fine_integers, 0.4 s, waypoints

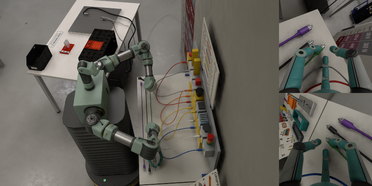R 384 -343 832, -1 -75 -66, 0 66 -75, 28, tips 0 -22 147, 19 11 146, -19 11 147. L 383 373 833, -1 74 -67, 0 67 74, 28, tips 0 22 147, 19 -11 147, -20 -11 147. Base. Camera 447 -1100 2553, -7 62 -78, 99 -2 -11
38354,-34317,83167,-32,-28607,12844,2840,0,-2192,14660,1910,1133,14632,-1949,1119,14656,38349,37341,83276,-8,-28657,-12686,2848,0,2175,14663,1949,-1128,14708,-1959,-1096,14708,0,0,0

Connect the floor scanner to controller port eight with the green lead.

39706,-34184,81958,-14,-28648,12841,2821,0,-2236,14648,1884,1127,14622,-2001,1150,14682,39644,37224,82083,-44,-28685,-12690,2852,0,2174,14667,1898,-1131,14601,-1962,-1096,14713,-1,1,0
